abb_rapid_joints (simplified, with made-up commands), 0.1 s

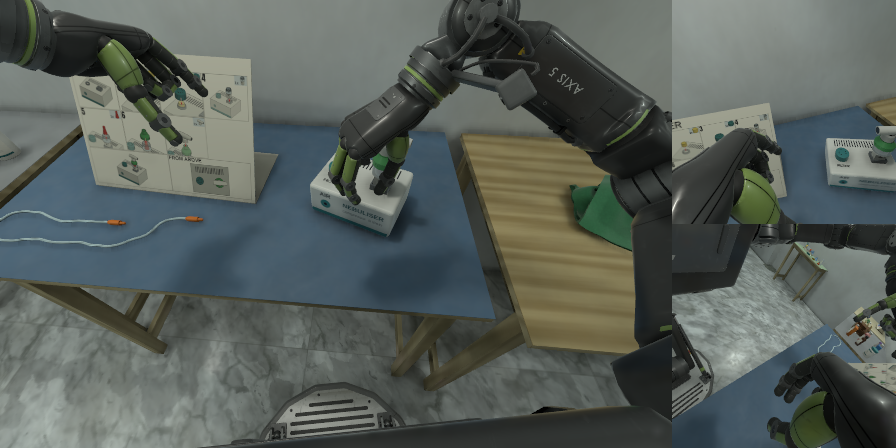R joints 85 40 -63 105 -62 84 145, 380 -76 207, -4 3 -100, -24 97 4, 24, tips 15 27 124, 23 67 125, 6 67 125, -10 40 66, -21 39 60. L joints 132 62 -107 114 103 -55 58, 459 161 298, -2 -49 -87, -99 10 -4, 67, tips 16 10 123, 15 -101 125, 6 -44 74, -10 -41 66, -22 -39 59. Torso joints 329. Base. Camera 97 -6 491, 62 -5 -78, -8 -100 0
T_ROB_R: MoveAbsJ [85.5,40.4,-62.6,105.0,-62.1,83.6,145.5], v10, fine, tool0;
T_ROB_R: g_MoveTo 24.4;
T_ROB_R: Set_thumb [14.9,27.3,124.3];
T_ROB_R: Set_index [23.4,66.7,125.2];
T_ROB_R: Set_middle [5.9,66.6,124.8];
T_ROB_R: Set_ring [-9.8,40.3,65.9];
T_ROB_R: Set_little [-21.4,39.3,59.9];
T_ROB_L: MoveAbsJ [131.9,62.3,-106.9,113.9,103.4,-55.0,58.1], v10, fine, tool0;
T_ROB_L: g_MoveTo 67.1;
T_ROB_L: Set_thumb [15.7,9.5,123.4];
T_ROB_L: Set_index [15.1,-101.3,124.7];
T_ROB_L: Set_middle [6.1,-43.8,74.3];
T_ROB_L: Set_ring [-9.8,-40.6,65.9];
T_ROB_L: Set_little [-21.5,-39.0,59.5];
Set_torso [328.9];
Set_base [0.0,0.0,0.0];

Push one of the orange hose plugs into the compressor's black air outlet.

T_ROB_R: MoveAbsJ [88.1,40.6,-60.9,97.5,-61.7,84.1,145.2], v300, fine, tool0;
T_ROB_R: g_MoveTo 16.6;
T_ROB_R: Set_thumb [14.8,31.4,124.2];
T_ROB_R: Set_index [23.4,63.4,125.1];
T_ROB_R: Set_middle [5.9,63.3,124.8];
T_ROB_R: Set_ring [-9.9,40.3,66.0];
T_ROB_R: Set_little [-21.2,39.3,60.0];
T_ROB_L: MoveAbsJ [125.4,66.4,-108.4,114.4,100.7,-50.0,52.6], v300, fine, tool0;
T_ROB_L: g_MoveTo 44.7;
T_ROB_L: Set_thumb [14.7,-6.5,120.4];
T_ROB_L: Set_index [15.1,-86.3,120.7];
T_ROB_L: Set_middle [6.5,-43.2,74.8];
T_ROB_L: Set_ring [-9.8,-40.6,65.2];
T_ROB_L: Set_little [-21.4,-39.1,59.5];
Set_base [-0.1,-0.1,0.0];
